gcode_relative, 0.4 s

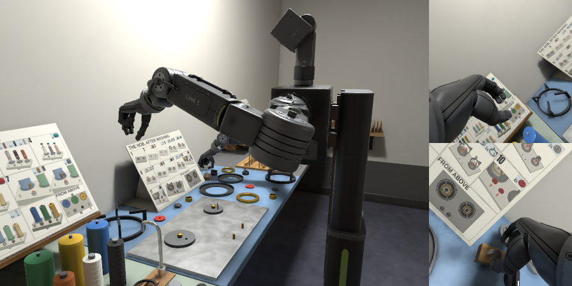R 570 -428 59, 0 -1 -100, 100 1 0, 10, tips 14 24 91, 14 56 92, 5 37 62, -8 34 56, -17 33 50. L 439 380 400, 34 -9 -94, -91 24 -35, 22, tips 13 -22 104, 20 -56 105, 5 -56 105, -8 -34 55, -18 -33 50. Base. Camera -61 1082 555, 35 -91 -21, -93 -36 0

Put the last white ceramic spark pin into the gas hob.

T1 G91 G1 X-0.9 Y0.4 Z-25.8 A0.1 B-0.2 C0.0 S9.8
T2 G91 G1 X0.0 Y0.0 Z0.0 A0.0 B0.0 C0.0 S21.4
